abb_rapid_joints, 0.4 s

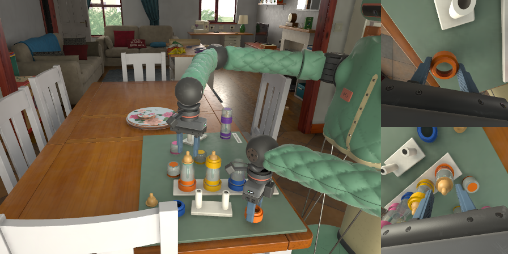R joints 94 21 -94 91 -87 87 13, 809 61 942, 1 0 -100, 83 -55 1, 46. L joints 84 59 -94 122 -99 83 21, 643 261 828, 0 -1 -100, -68 -73 0, 52. Torso joints 591. Base. Camera 958 870 1393, -17 -90 -40, -98 18 1
T_ROB_R: MoveAbsJ [94.5,20.5,-94.1,90.6,-86.8,86.9,13.5], vmax, fine, tool0;
T_ROB_R: g_MoveTo 46.1;
T_ROB_L: MoveAbsJ [83.5,59.0,-94.0,122.1,-98.6,83.2,20.6], vmax, fine, tool0;
T_ROB_L: g_MoveTo 52.5;
Set_torso [590.8];
Set_base [0.0,0.0,0.0];

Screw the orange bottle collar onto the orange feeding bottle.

T_ROB_R: MoveAbsJ [95.8,25.5,-93.2,93.3,-85.6,88.4,-5.9], vmax, fine, tool0;
T_ROB_R: g_MoveTo 67.1;
T_ROB_L: MoveAbsJ [88.3,53.3,-91.0,118.3,-92.5,88.5,40.1], vmax, fine, tool0;
T_ROB_L: g_MoveTo 44.0;
